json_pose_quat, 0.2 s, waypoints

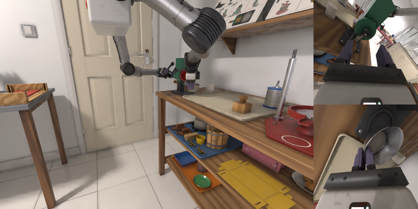R 437 -98 807, 22 30 -93, 53 77 37, 7. L 437 220 864, 8 -100 1, -86 -7 51, 62. Base. Camera -23 -861 953, 29 91 -29, 95 -30 0
{"right": {"position": [0.437, -0.098, 0.807], "rotation": [0.060, 0.293, 0.938, 0.177], "gripper": 0.007}, "left": {"position": [0.437, 0.220, 0.864], "rotation": [0.603, 0.625, -0.321, 0.377], "gripper": 0.062}, "base": [0.000, 0.000, 0.000]}

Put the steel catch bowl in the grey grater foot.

{"right": {"position": [0.437, -0.094, 0.806], "rotation": [0.060, 0.293, 0.937, 0.178], "gripper": 0.000}, "left": {"rotation": [0.603, 0.627, -0.320, 0.375]}, "base": [0.000, -0.001, 0.000]}
